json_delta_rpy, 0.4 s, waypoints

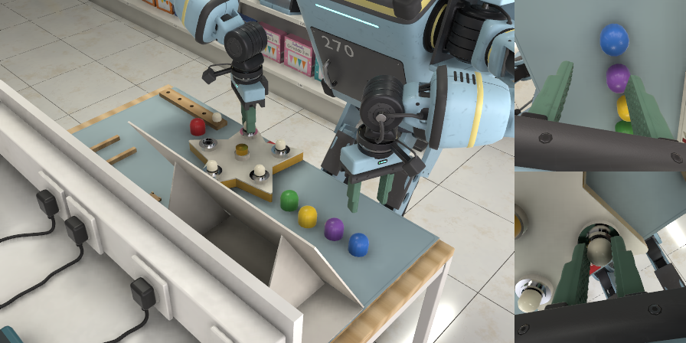R 357 -108 68, 0 1 -100, -45 -89 -1, 22. L 432 283 118, 1 0 -100, 92 -39 1, 51. Base. Camera 1117 694 809, -55 -56 -62, -71 71 -1

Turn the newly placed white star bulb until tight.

{"right": {"position": {"x": 0.6, "y": -0.8, "z": 0.0}, "rotation": {"roll": -0.6, "pitch": 0.5, "yaw": -43.1}, "grip": 0.16}, "left": {"position": {"x": 0.1, "y": -0.3, "z": -0.4}, "rotation": {"roll": 0.0, "pitch": 0.1, "yaw": 0.0}}}
